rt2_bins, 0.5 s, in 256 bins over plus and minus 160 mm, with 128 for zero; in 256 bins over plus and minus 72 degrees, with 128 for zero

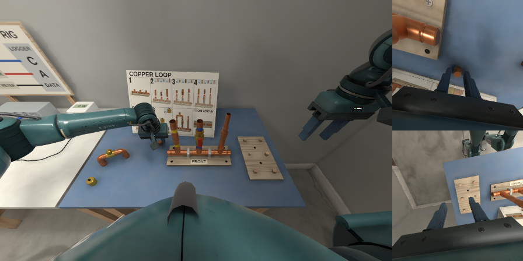R 327 -348 235, -1 2 -100, 2 100 2, 52. L 509 140 26, 24 0 -97, 0 100 0, 29. Base. Head -4 46. Camera 110 -6 502, 69 -5 -72, -7 -100 0

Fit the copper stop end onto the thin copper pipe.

0 128 128 128 128 128 128 135 128 128 125 128 128 128 255 128 128 128 128 128
